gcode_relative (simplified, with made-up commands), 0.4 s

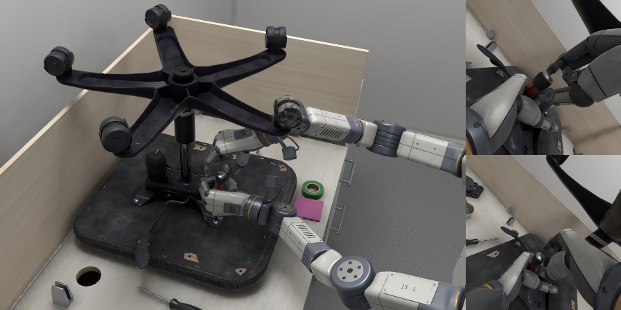R 647 -87 225, 33 15 -93, 85 37 36, 17, tips 12 24 124, 16 67 125, 6 45 69, -10 41 63, -22 40 56. L 691 -130 177, 70 -72 0, -72 -70 0, 24, tips 16 5 125, 19 -34 74, 5 -35 72, -9 -32 71, -19 -32 66. Camera 344 779 1033, 23 -74 -63, -95 -32 3

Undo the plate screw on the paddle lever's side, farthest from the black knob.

T1 G91 G1 X0.0 Y0.0 Z0.0 A0.0 B0.0 C0.0 S0.0
T1 M100 (thumb) -2.1 8.3 -1.6
T1 M100 (index) 0.9 -8.2 -1.5
T2 G91 G1 X0.0 Y0.0 Z0.0 A0.0 B0.0 C0.0 S35.3
T2 M100 (thumb) -3.1 8.5 -2.7
